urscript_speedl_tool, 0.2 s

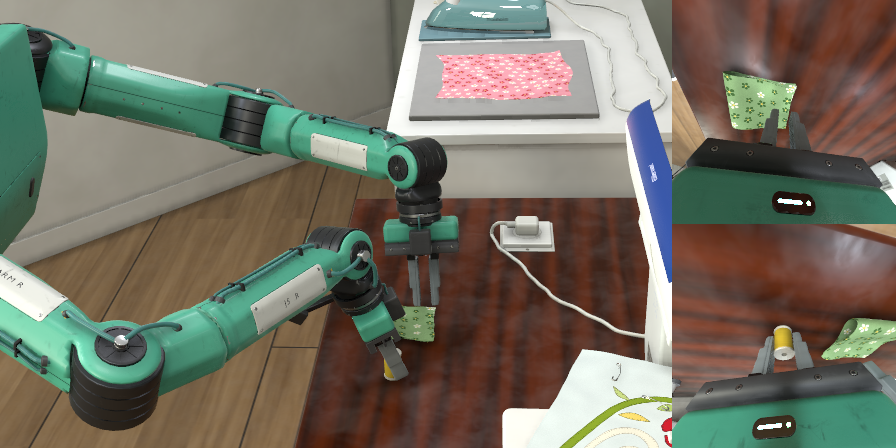R 23 928 1335, 33 94 8, -22 0 98, 26. L 78 906 1476, 2 96 -27, 99 -5 -10, 16. Camera 949, -3 46 89, 100 7 0

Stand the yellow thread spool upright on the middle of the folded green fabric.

speedl(in_tool([0.000, 0.000, 0.000, 0.00, 0.00, 0.00]), a=5) # right
rq_move(213) # right
speedl(in_tool([-0.023, 0.025, -0.062, -0.24, 0.03, -0.26]), a=5) # left
rq_move(217) # left
